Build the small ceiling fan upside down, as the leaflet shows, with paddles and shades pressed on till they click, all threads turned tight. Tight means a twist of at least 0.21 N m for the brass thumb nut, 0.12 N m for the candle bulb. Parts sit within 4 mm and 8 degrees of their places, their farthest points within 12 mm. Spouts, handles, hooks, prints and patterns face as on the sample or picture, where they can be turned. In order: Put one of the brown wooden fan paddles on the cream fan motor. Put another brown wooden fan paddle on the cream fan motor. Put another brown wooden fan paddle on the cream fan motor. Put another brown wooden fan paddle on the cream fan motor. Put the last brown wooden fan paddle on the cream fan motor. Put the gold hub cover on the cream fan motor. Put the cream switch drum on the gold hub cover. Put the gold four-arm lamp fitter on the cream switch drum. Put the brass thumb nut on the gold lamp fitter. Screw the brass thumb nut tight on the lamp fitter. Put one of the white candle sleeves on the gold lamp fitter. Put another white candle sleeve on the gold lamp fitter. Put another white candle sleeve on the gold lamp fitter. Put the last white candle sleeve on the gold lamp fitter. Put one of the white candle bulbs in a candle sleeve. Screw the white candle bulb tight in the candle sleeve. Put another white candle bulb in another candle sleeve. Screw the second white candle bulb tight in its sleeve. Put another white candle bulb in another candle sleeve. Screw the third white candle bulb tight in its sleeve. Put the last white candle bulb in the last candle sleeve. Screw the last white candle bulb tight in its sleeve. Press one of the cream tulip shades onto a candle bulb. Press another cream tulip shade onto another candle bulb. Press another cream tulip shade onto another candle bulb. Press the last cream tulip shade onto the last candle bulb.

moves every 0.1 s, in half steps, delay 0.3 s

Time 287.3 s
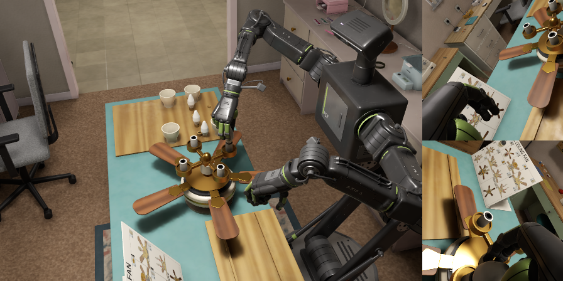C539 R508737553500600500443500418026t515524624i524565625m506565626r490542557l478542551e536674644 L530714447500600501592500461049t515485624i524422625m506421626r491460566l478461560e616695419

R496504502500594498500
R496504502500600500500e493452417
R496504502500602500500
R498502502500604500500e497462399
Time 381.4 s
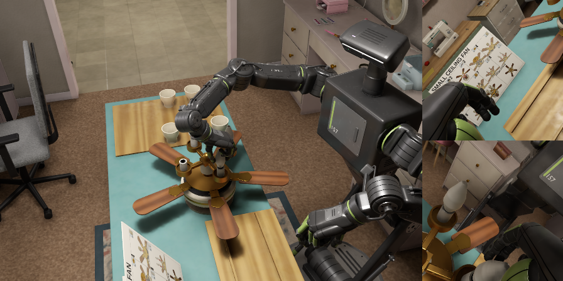C539 R500736521500600500592500539031t514523624i524568625m506568625r490541566l478539560e514687568 L559714414500600501598500482049t515485624i524422625m506421626r491460566l478461560e649695406

R492504499500518500500t501504500i499500500m500498500
R494504499500544500500t501511498i499497499m500494498r500500498l501500498
R494504499500576500500r500500497e494488570
R494504499500596500500t501511498i500495499m500494498l501501497
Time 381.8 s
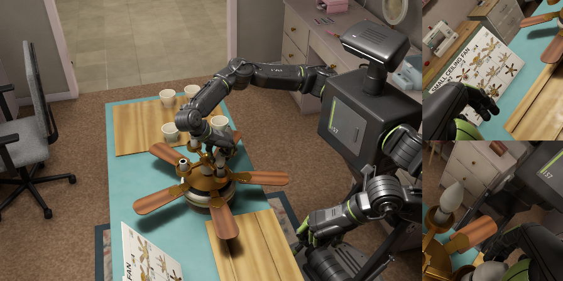C539 R500736521499600501595500531030t514522624i524566625m506568625r490541566l478539560e514687569 L560714414500600501598500482049t515485624i524422625m506421626r491460566l478461560e649695406

R494504499500604500500t501512497i499494498m500493498r500500497
R494504499498606500500t501514497i499493498m500492498r500500497l501500498
R494504499498604500500t502516496i499492498m500491497r500500497l500500498
R494502499498604500500t502518495i499491497m500490496r500500497l500500498e526476608
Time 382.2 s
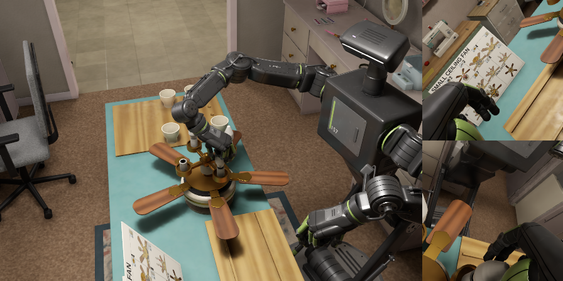C539 R500736521499600501594501467027t515525624i524566625m506567625r490541563l479540556e513686585 L560714414500600501598500482049t515485624i524422625m506421626r491460566l478461560e649695406

R492504499500606500500t502519494i499490497m500489496l500500498
R494504499498602502500r500501497l500501498e539454581
R494502499498596502500t501519495l500501498
R494502499498590500500e546426535
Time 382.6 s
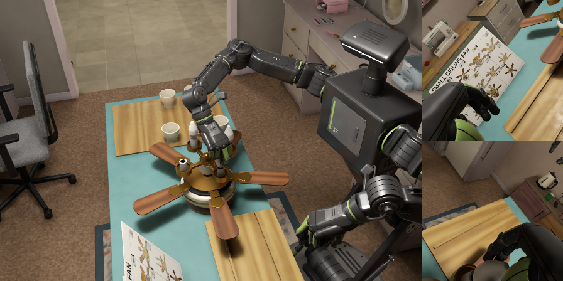C539 R500736521501600501552501415026t515525624i524566625m507566625r490541560l479540554e515685601 L559714414500600501598500482049t515485624i524422625m506421626r491460566l478461560e649695406

R494502499498580500500r499501498l500501499
R494504499500574500500
R494504499500568500500t501519495i498492498m499491497r499501499l500501499
R494502501500562498500t501514497i498495499m499493498r500501499e544420463
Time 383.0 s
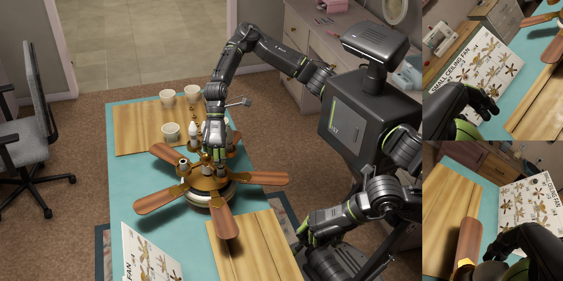C539 R500737520500600500478500402026t515525624i525565625m507566625r490542557l478541552e525669611 L560714414500600501598500482049t515485624i524422625m506421626r491460566l478461560e649695406

R494502501500556498500t502516496i498494498m499492497e531452475
R492504501500556500500t502513497i499494498m500493497e520470482
R492504501500562500500e506488485
R494504501500578500500t501515496i499493498m500492497e488508481
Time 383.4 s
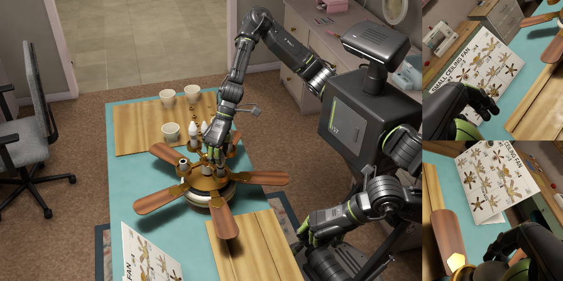C539 R500737520501600500441500420026t514525624i524566625m506566625r490543556l478542551e531657604 L560713414500600501598500482049t515485624i524422625m506421626r491460566l478461560e649695406

R494504501500594500500t501518495i498492498m499491497e473522469
R494504501500602500500t501520495i498491498e465530452
R494504501500606500500
R494504501500606500500
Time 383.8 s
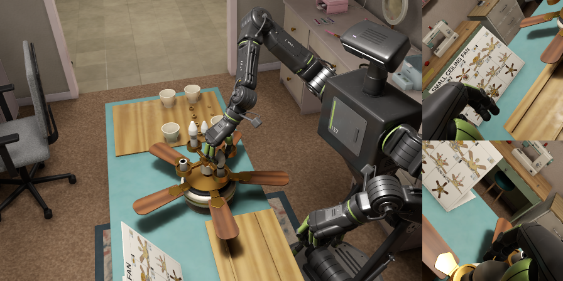C539 R499737520500600500409500460026t516525624i524566625m506566625r490543555l478542551e530655599 L560714414500600501598500482049t515485624i524422625m506421626r491460566l478461560e649695406

R496504502500606500500t501520494
R496504504500606500500
R496504504500606498500
R496504502500604498500e494528443
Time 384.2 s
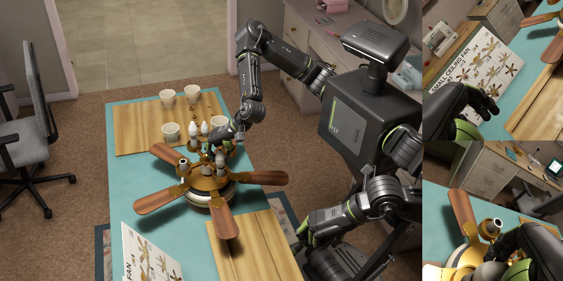C539 R499737520499600499407500536026t515524624i523565625m505565625r490543555l478542551e525659584 L560714414500600501598500482049t515485624i524422625m506421626r491460566l478461560e649695406

R498504502500592498500
R498504502500554498500
Rt502519495i499492498
R496502500500502500500i499493498
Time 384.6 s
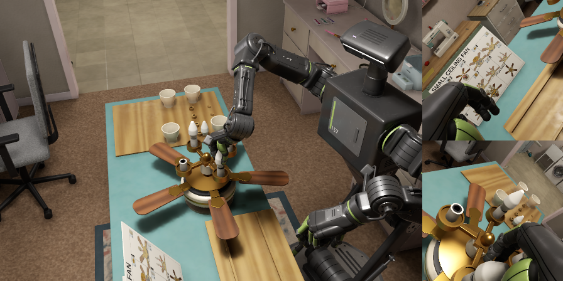C539 R499737521499600499465500594026t514524624i523565625m505565625r490543555l478542551e524666565 L559714414500600501598500482049t515485624i524422625m506421626r491460566l478461560e649695406

Rt502520494i499492497
R496504502t502519495i499492498
Rt501511498i499496499m500495498
R496502502500496500500t500503500i500499500m500499500
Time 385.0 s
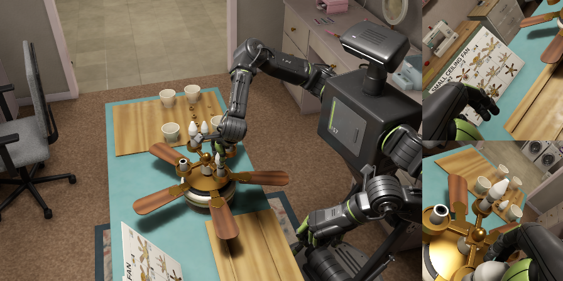C539 R499737521499600500472500596026t514524624i523565625m505565625r490543555l478542551e523667564 L559714414500600501598500482049t515485624i524422625m506421626r491460566l478461560e649695406

R496504502500490500500t500499500i500502500m500502500
R496504500500486498500t500497500i500504500m500504500
R496504500500472498500t500494500i500508500m500508500r500500501l500500501
R496504500500438500500i500507500m500508500r500499504l500498504
R496502500498410500500t500498500i500505500m501505500r500497505l500499503
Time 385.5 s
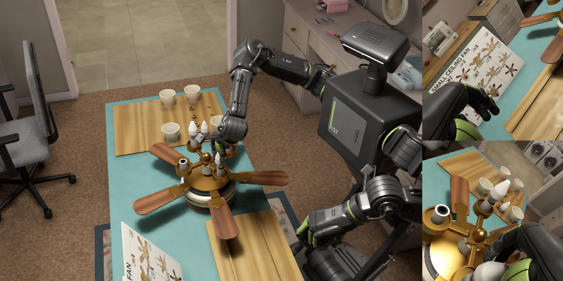C539 R499737521499600500468500595029t515522624i524566625m505567625r490543555l478542551e524666565 L560714414500600501598500482049t515485624i524422625m506421626r491460566l478461560e649695406

R496502500498398500500r500498506l501498505e505472577
R496502500500398500500t500501500r500499503l500500503
R496502500500398500500r500500502
R496504500500398498500r500500502l500500502e502504603
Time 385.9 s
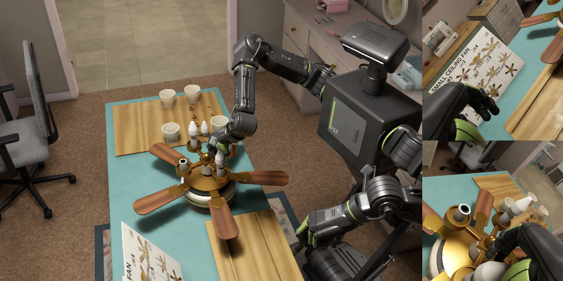C539 R499737521499600500432500574042t515517624i523574625m506575625r490541559l478541554e523664572 L559714414500600501598500482049t515485624i524422625m506421626r491460566l478461560e649695406

R496504500500396498500
R498504500498398500500r500500502
R498504500498402500500r500500502l501500501e508534591
R496502500500406500500
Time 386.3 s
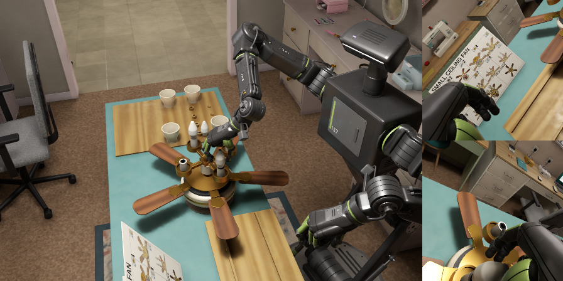C539 R499737521500600499400500505041t515518624i523574625m506575625r490540563l478540557e523664591 L560714414500600501598500482049t515485624i524422625m506421626r491460566l478461560e649695406

R494502499500414500500l501499501
R494504499498422498500
R496504500500426498500e496546534
R496504500500426500500e487566525
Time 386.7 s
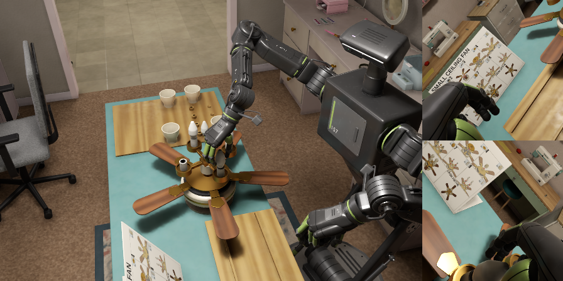C539 R499737520500600500429500430041t515518624i523574625m506575625r490540566l479540559e523674612 L560714414500600501598500482049t515485624i524422625m506421626r491460566l478461560e649695406

R496504502500424500500e483570512
R494504503500420500500
R496504504500412500500
R498504500500404500500
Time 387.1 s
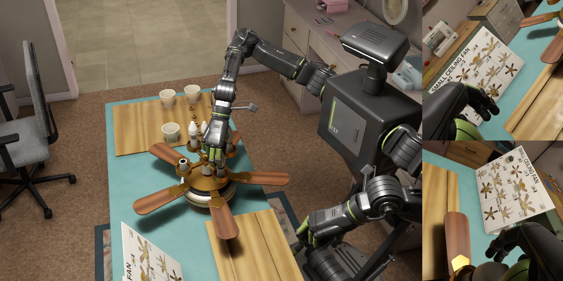C539 R500737520500600500470500405041t515518624i523574625m506575625r490540566l479539559e521683615 L560714414500600501598500482049t515485624i524422625m506421626r491460566l478461560e649695406

R496502500500400500500e477518439
R496504500500396500500
R496504502500394500500e483502418
R496504502500396500500
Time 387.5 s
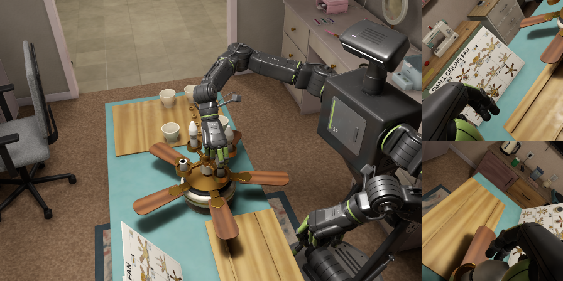C539 R500737520500600500534500406041t515518624i523574625m506575625r490540566l479539559e516694609 L559714414500600501598500482049t515485624i524422625m506421626r491460566l478461560e649695406

R496502502500396500500
R496504502502398502500e501490420
R494506501502404502500e508472430
R494504501502408502500e515442439
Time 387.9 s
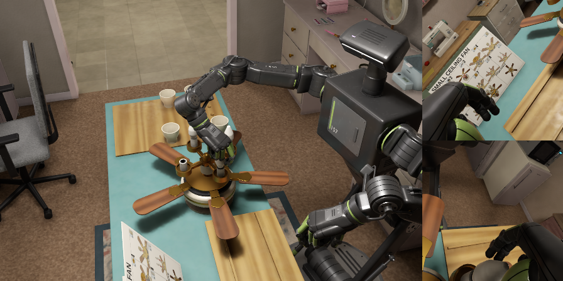C539 R500736520500600499594500466041t515518624i523574625m506575625r490540566l479539559e511697584 L559714414500600501598500482049t515485624i524422625m506421626r491460566l478461560e649695406

R492502501502406502500e527416443
R492502503502408502500e531416453
R494504503502438500500e523446478
hold
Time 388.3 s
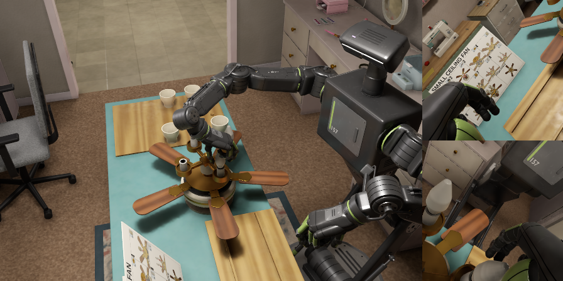C539 R500737521500600500593501536041t515518624i523574625m506575625r490540566l479539559e515687567 L559713414500600501598500482049t515485624i524422625m506421626r491460566l478461560e649695406

hold
hold
hold
hold
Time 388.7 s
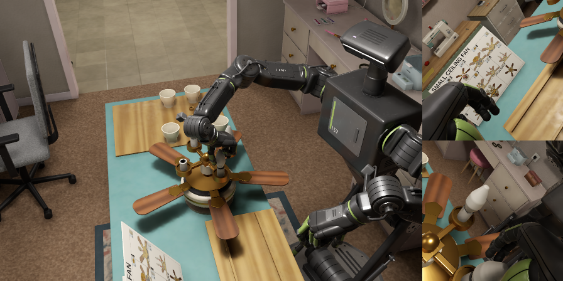C539 R500737521499600501574500567041t515518624i523574625m506575625r490540566l479539559e517681563 L560713414500600501598500482049t515485624i524422625m506421626r491460566l478461560e649695406

R496500498498504498500t500505500i500496500m500495500
R496500498498506498500
Rt500505500i500496500m500495500
R494504497500504500500t500501500i500496500m500495500
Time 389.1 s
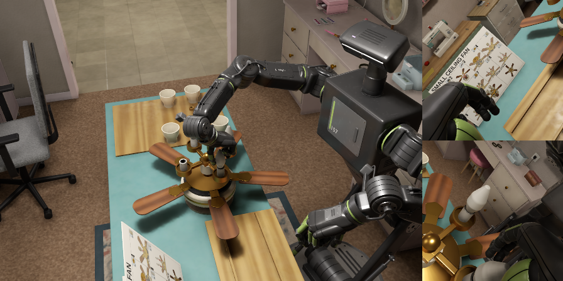C539 R500737521499600501574500567041t515518624i523574625m506575625r490540566l479539559e517681563 L559714414500600501598500482049t515485624i524422625m506421626r491460566l478461560e649695406

Rt500499500i500496500m500495500
R494504499500502500500i500496500m500495500
R494502499500504500500i500496500m500499500
R494502499500506500500t501506499i500499500m500498499
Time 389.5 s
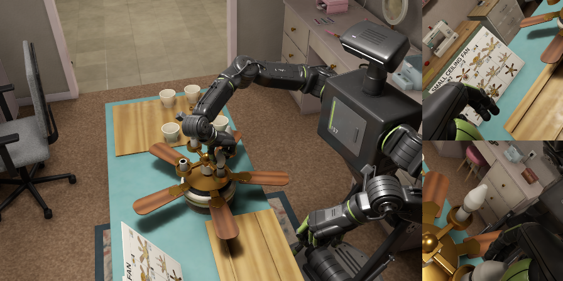C539 R500736521500600500577500564032t515522625i523569625m506569625r490540566l479539559e517682563 L559714414500600501598500482049t515485624i524422625m506421626r491460566l478461560e649695406

R494504499498514500500t501513498i499496499m500494498r500501498l500500498
R494504499498528500500t502518496i499493498m500492497r500500497
R494504499500558500500i499492498m499491497r500500497l501500497e494488538
R496504500500584500500t502518495i499491497m499490496r500500497
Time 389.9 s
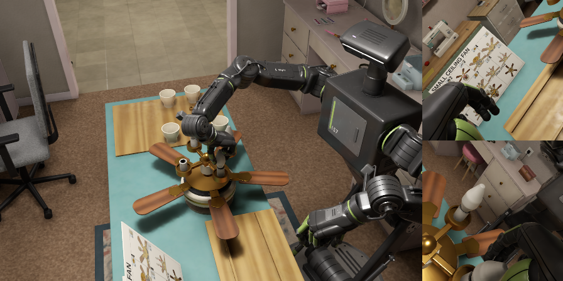C539 R500736521500600500579500561028t515523624i524567626m506566625r490540566l479539559e517682564 L560714414500600501598500482049t515485624i524422625m506421626r491460566l478461560e649695406

R496504500500598500500t502519495i499490497m500489496r500500497l501501498
R496504500500600498500t502522494i499489497m500489496r500500497l500500498e488510603
R496504500498602498500t502524493i498489497m500488496r500500497l500500498e489522615
R496504500498602500500l500500498e496522620
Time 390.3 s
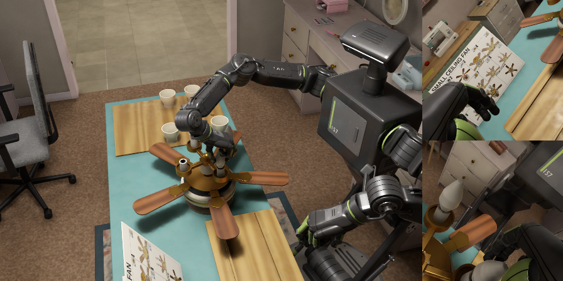C539 R500737521499600500597501526026t515525624i524566625m506565625r490540562l479539556e515682569 L559713414500600501598500482049t515485624i524422625m506421626r491460566l478461560e649695406

R496504500500602500500r500501497l500501498
R496504500500600500500t503525493m499488495l500501498
R496504500500600500500
R496504500498600500500e537460585
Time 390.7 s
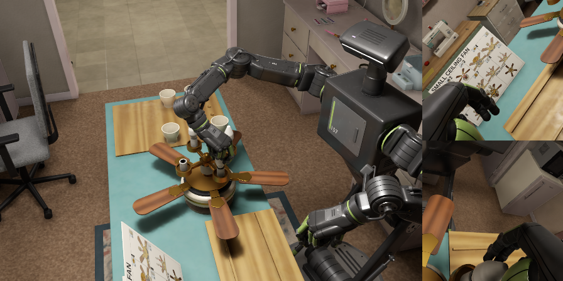C539 R500737520499600500583500444026t514524624i523565625m506565625r490540559l479540553e514687595 L559713414500600501598500482049t515485624i524422625m506421626r491460566l478461560e649695406

R496504500498596500500r499501499l500501499
R496504500498590500500
R496504500500580500500e542426521
R496504500500570500500t504524492r500502499
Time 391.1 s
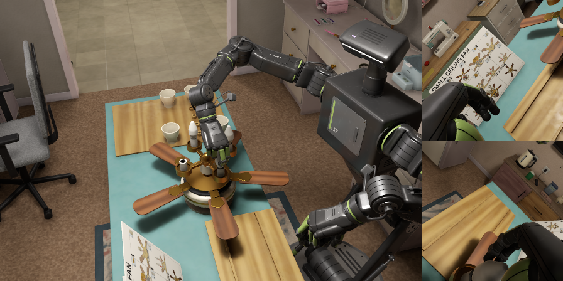C539 R500737520500600500522500403025t514525624i523566625m506565625r490541557l479541552e520680610 L560713414500600501598500482049t515485624i524422625m506421626r491460566l478461560e649695406

R496504498500566500500
R496504500500564500500e551398455
R496504500502562500500e550408449
R494504501502562500500e533444461
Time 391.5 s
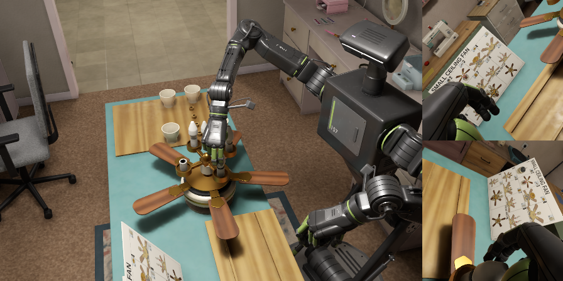C539 R500737520500600500471500404025t514525624i523565625m506565625r490542556l478541551e525670611 L560714414500600501598500482049t515485624i524422626m506421626r491460566l478461560e649695406

R494504501502566500500t509525493m500487495e511480477
R494504501502568502500e494502483
R494504501502568502500t512524493m499486494e484512480
R494502501502556500500e484512480
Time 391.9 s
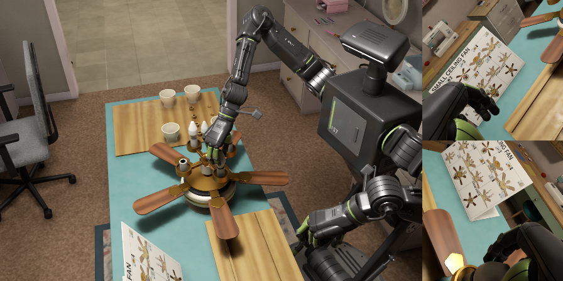C539 R500737520501600499431500427025t509525624i523564625m506566625r490543556l478541551e532654602 L560714414500600501598500482049t515485624i524422625m506421626r491460566l478461560e649695406

R494502501502532500500t516524493m499485494
hold
R498502498t518524493i498490497m500488496
hold
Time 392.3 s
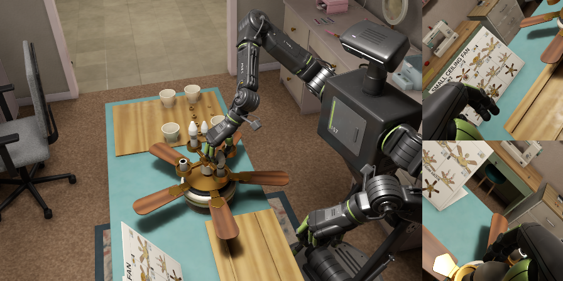C539 R499737520500600499406500465024t506526623i524564625m506566625r490543556l478541551e528658597 L559713414500600501598500482049t515485624i524422625m506421626r491460566l478461560e649695406

Re497506510
R498504496t519524492i497489496m499487494e481532522
Re473552527
Re471558527
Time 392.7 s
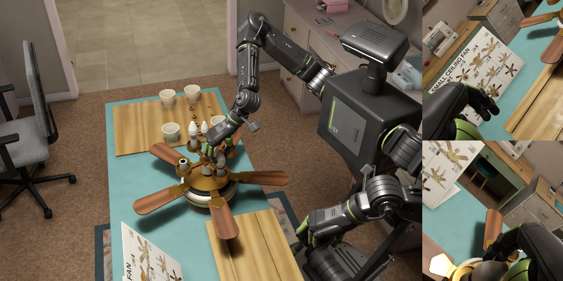C539 R499737521499600500405499469023t508526623i524565625m506565625r490543556l478541551e527659597 L559713414500600501598500482049t515485624i524422625m506421626r491460566l478461560e649695406

Re473560523
Re476560519
Re478560514
Re479564510
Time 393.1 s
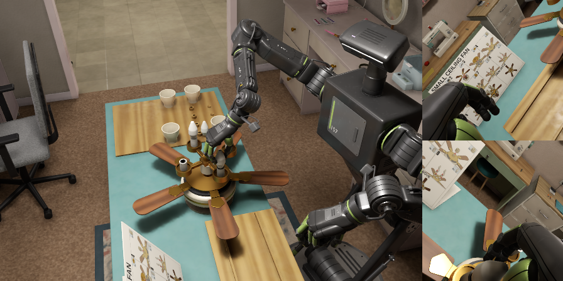C539 R499737521499600500405499469023t508526623i524565625m506564625r490543556l478541551e522668601 L559714414500600501598500482049t515485624i524422625m506421626r491460566l478461560e649695406

Re481566508
Re485558504
Re488558501
Re488562497
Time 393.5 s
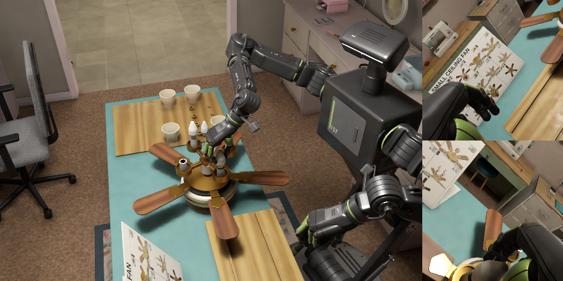C539 R499737521499600500405499469023t508526623i523565625m506564625r490543556l478541551e516686604 L559713414500600501598500482049t515485624i524422626m506421626r491460566l478461560e649695406

Re491562495
Re491566487
Ri498487496m499488495e493552487
hold
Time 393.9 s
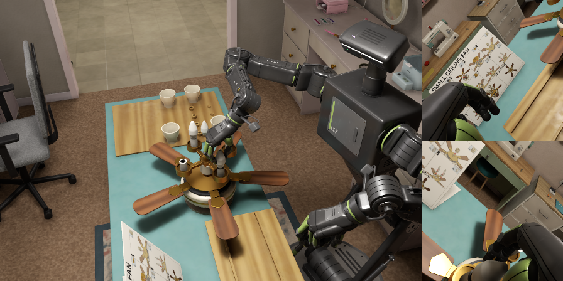C539 R499737521499600500405499469023t508526623i523565625m506564625r490543556l478541551e514696604 L560713414500600501598500482049t515485624i524422625m506421626r491460566l478461560e649695406

hold
R499504494500500498500
hold
Rt515524493m501490496
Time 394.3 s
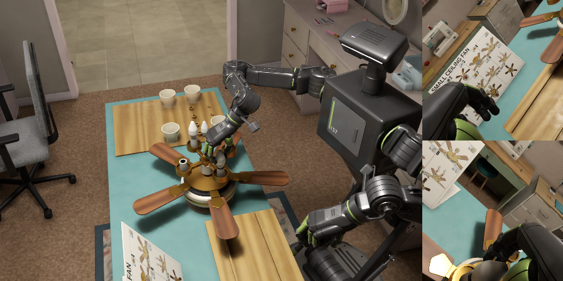C539 R499737521499600500405499469023t509526623i524565625m505563625r490543556l478541551e513706602 L559714414500600501598500482049t515485624i524422625m506421626r491460566l478461560e649696406

Rt509511498i498494498m500495498
R500502496t500499500i500501500m499500500
Rt500498500i500502500m499502500
R498500496t501496500i500504500m500504500
R496486498t503490500i500512500m501512500r500498502l500499501
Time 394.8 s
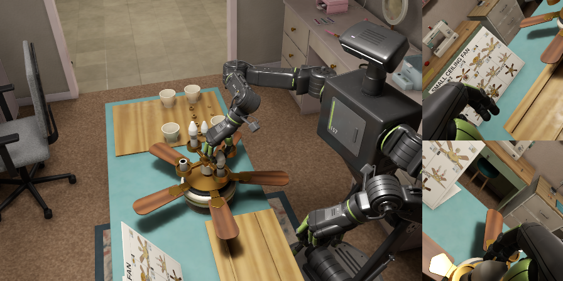C539 R499737521499600500405499469023t508526623i524565625m505564625r490543556l478541551e513706602 L559713414500600501598500482049t515485624i524422625m506421626r491460566l478461560e649695406

R496464500t505490500i500511500m501514499r500499504l500499503
R494440515496496502500t505494501i500507500m502510500r500498507l501497504
R490424535492488503500m502503500l501499505
R487436559487480507500t502501501r500500504
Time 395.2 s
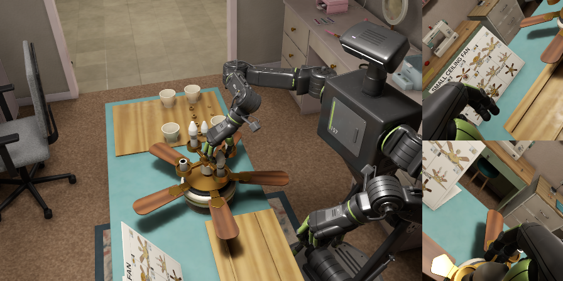C539 R499735520500600500405500469035t509521623i524571625m504570625r490543556l478541551e513706602 L560714414500600501598500482049t515485624i524422625m506421626r491460566l478461560e649695406

R487464577485472510500r500500502l500500502
R486488585484468514500t501501500r500500502l500500502
R484502587486468515500
R484512587490468517500r500500502l500500502
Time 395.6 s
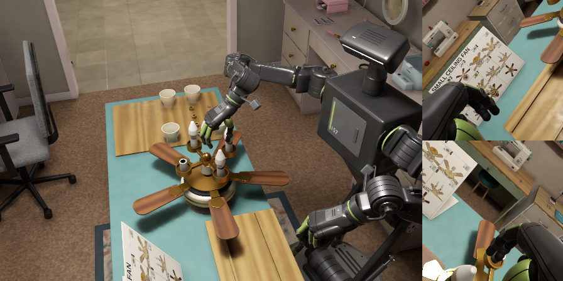C539 R498721527497600494408495462049t514514624i524578625m506579625r490541563l479539557e516702611 L560714414500600501598500482049t515485624i524422625m506421626r491460566l478461560e649695406

R486518587494468517500r500499501
R486522589498468518500
R484526587500470518500
R484528589502472516500
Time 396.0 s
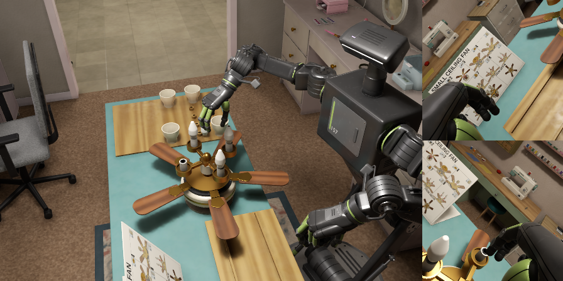C539 R496720547487597482423478440048t514516624i524578625m507579625r490541566l478539559e537707642 L559714414500600501598500482049t515485624i524422625m506421626r491460566l478461560e649695406

R484532589506472515500
R482534589511470513500
R482536589513470512500
R482538589515470510500
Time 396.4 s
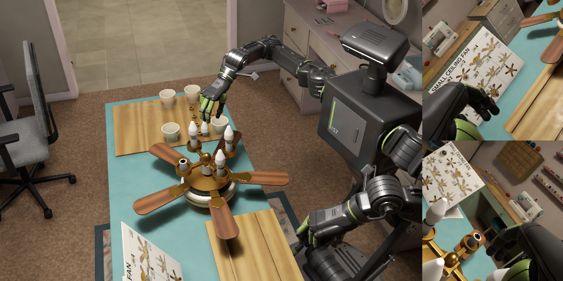C539 R493724564480596479440471426048t515516624i524578625m507579625r490540566l478539559e553705654 L560714414500600501598500482049t515485624i524422625m506421626r491460566l478461560e649695406

R482536587517470508500
R482538587520468504500
R482542585520466500500
R482546587519464496500
